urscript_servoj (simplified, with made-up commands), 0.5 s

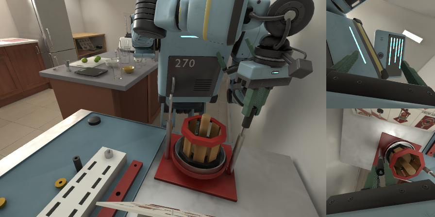R joints 118 -2 -99 59 109 -91 49, 516 42 1136, 0 0 -100, 18 -98 0, 18. L joints -2 12 -10 140 -32 62 -137, 193 113 1234, -18 -58 79, 57 59 56, 110. Torso joints 501. Base. Camera 850 -213 1337, -86 7 -50, 7 100 3
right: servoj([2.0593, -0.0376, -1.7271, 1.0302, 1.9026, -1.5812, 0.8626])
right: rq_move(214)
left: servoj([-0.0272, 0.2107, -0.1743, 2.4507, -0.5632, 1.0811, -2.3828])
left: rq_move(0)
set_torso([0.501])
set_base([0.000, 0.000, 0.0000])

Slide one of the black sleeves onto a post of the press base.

right: servoj([2.0196, -0.0303, -1.7706, 1.0619, 1.8907, -1.5176, 0.8743])
right: rq_move(232)
left: servoj([-0.0284, 0.2104, -0.1745, 2.4477, -0.5626, 1.0828, -2.3839])
set_base([0.000, 0.000, -0.0003])
